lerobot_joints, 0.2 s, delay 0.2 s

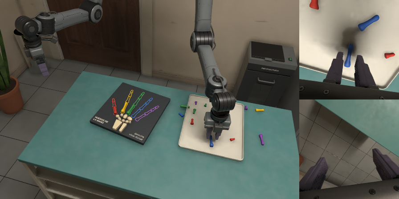R joints 29 3 0 79 9 -108 22, 583 -276 187, 0 1 -100, 52 85 0, 94. L joints 13 9 33 75 6 -91 -15, 434 524 45, 0 0 -100, -42 91 0, 27. Torso joints 574. Base. Camera 1099 608 892, -60 -36 -72, -51 86 0
{"right_j1.pos": 28.9, "right_j2.pos": 2.7, "right_j3.pos": -0.2, "right_j4.pos": 78.8, "right_j5.pos": 9.0, "right_j6.pos": -108.0, "right_j7.pos": 21.7, "right_grip.pos": 100, "left_j1.pos": 12.9, "left_j2.pos": 8.7, "left_j3.pos": 33.2, "left_j4.pos": 75.5, "left_j5.pos": 6.1, "left_j6.pos": -91.1, "left_j7.pos": -15.4, "left_grip.pos": 28, "t1.pos": 573.6, "forward.pos": 0.0, "left.pos": 0.0, "turn_left.pos": 0.0}

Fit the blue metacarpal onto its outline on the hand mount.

{"right_j1.pos": 28.9, "right_j2.pos": 2.7, "right_j3.pos": -0.2, "right_j4.pos": 78.9, "right_j5.pos": 9.0, "right_j6.pos": -108.0, "right_j7.pos": 21.7, "right_grip.pos": 100, "left_j1.pos": 13.1, "left_j2.pos": 8.7, "left_j3.pos": 33.4, "left_j4.pos": 73.9, "left_j5.pos": 6.0, "left_j6.pos": -89.7, "left_j7.pos": -15.4, "left_grip.pos": 28, "t1.pos": 573.6, "forward.pos": 0.0, "left.pos": 0.0, "turn_left.pos": 0.0}
